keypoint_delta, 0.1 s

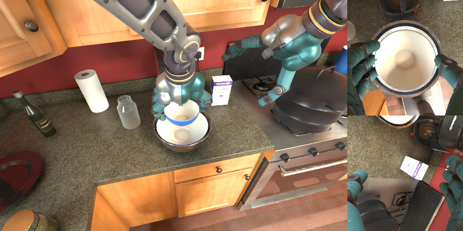R 265 321 556, -31 82 47, -45 -57 69, 185, tips 0 -108 232, 37 105 235, 0 106 235, -37 105 235. L 9 438 523, 2 91 42, 100 -1 -3, 140, tips 0 86 232, 37 -69 235, 0 -82 234, -37 -78 235. Camera 644, -4 67 74, 100 5 0

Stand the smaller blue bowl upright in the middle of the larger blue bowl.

R500500500498498503502503497t500500500m500499500r500500500 L499533496485501501515501500t500478500i500505500m500519500r500515500
